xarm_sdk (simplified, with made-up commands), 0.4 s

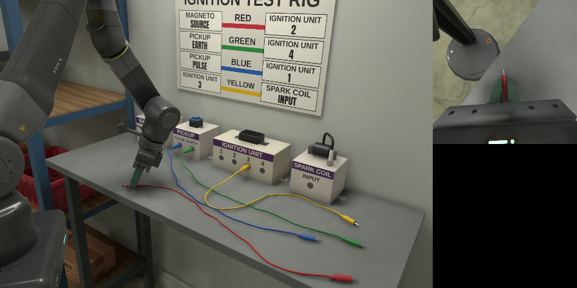R 336 272 15, -40 8 -91, 20 98 0, 10. Camera 312 -665 496, 26 89 -37, 96 -27 2
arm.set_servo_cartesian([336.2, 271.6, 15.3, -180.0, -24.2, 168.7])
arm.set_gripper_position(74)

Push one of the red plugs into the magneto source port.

arm.set_servo_cartesian([338.1, 284.7, 49.6, -180.0, -23.8, 155.2])
arm.set_gripper_position(4)
